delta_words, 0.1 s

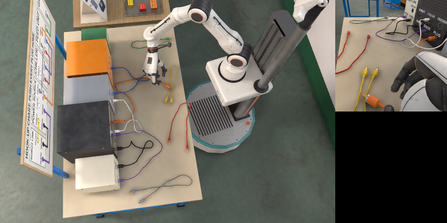R 7 1630 885, 42 88 -22, -46 0 -89, 16, tips 24 40 154, 25 94 157, 9 62 105, -14 57 93, -31 55 84. Base. Camera 1683, 2 93 38, 100 -3 0

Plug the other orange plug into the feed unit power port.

R right 10 down 11 near 5 ccw 1 close 1t500500500i500500500m500500500r500500500l500500500 B500500500
